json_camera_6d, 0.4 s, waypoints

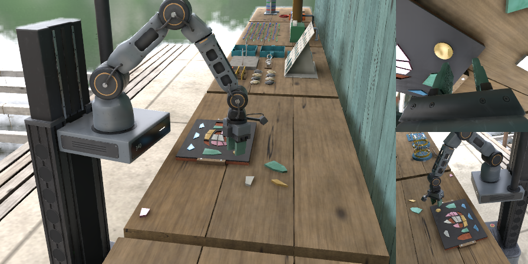R 133 58 1524, 1 92 39, 49 34 -81, 39. Base. Camera 1506, -2 -92 -38
{"arm": {"position": [0.133, 0.058, 1.524], "rotation": [0.873, -0.196, 0.446, 0.488, 0.336, -0.806], "gripper": 0.039}, "base": [0.000, 0.000, 0.000]}

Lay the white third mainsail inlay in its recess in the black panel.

{"arm": {"position": [0.158, 0.099, 1.426], "rotation": [0.471, -0.342, 0.814, 0.882, 0.173, -0.437], "gripper": 0.039}, "base": [0.000, 0.000, 0.000]}
